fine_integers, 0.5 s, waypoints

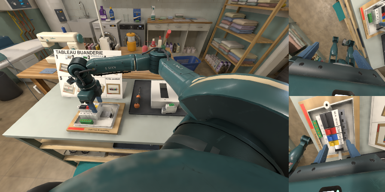R 493 -128 103, 0 1 -100, 67 -75 -1, 58. L 342 161 326, 0 0 -100, 0 -100 0, 110. Base. Head -45 44. Camera 87 -58 496, 51 -51 -70, -71 -71 0
49267,-12773,10289,-29267,-11169,-109,5777,34151,16093,32624,31414,3,-7,11000,0,0,0,-7870,7724

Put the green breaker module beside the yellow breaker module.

42287,-20881,13755,-25761,-17868,-41,5777,34140,16083,32635,31414,3,-1,11000,1,1,0,-7864,7724
